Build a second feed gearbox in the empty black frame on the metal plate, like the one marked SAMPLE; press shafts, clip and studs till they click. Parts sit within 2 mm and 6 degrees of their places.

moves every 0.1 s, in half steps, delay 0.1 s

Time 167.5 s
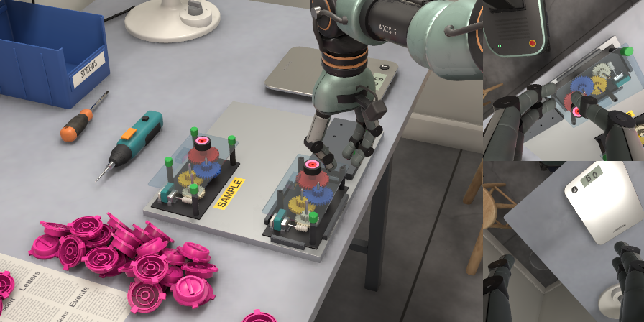C535 R550628601500600500417500444126t500425646i512574647m488574647e612545557 L527659477502600501412502452018t500518646i512483647m488483647e563579410

L524526592500458500500
L521526589500460500500
L519524568500468503500
L513520545500480503500
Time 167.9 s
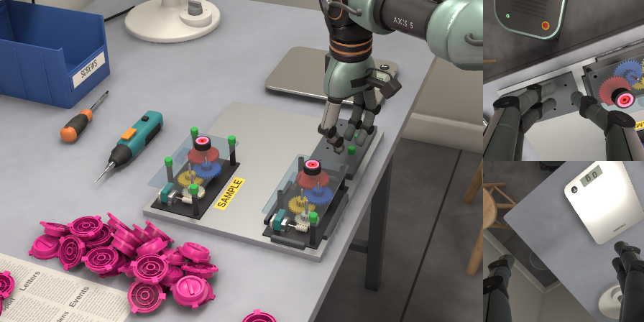C535 R550628601500600500417500444126t500425646i512574647m488574647e611545557 L531665496501600501430501428018t500518646i512483647m488483647e573588431

L508514521500490500500
hold
L500500500
hold
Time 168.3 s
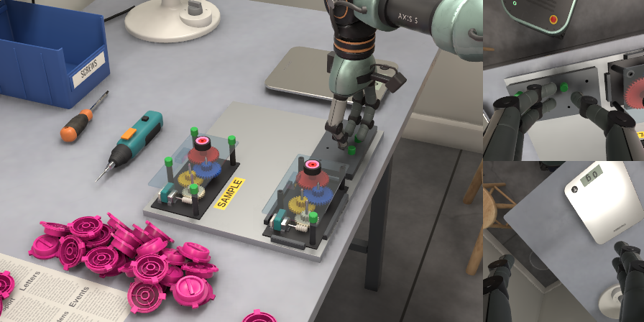C535 R550628601500600500417500444126t500425646i512574647m488574647e611545557 L533668503500600500438501422018t500518646i512483647m488483647e576590438

L502498499
hold
L502500499
L502508499501498502500
